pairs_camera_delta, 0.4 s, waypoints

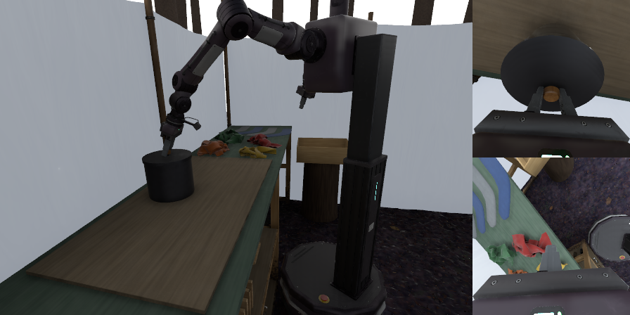R 414 -322 1611, -16 84 52, 63 49 -61, 0. L -279 -23 1021, -33 88 33, -13 31 -94, 31. Base. Camera 1266, -4 -95 -30

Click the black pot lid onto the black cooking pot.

R: position x=+2 y=+0 z=-1 rotation rx=+0.0 ry=+0.0 rz=+0.1 | L: position x=+0 y=-2 z=-3 rotation rx=+0.0 ry=-0.4 rz=-0.2 grip=+29 | base forward=+0 left=+0 turn_left=+0.1
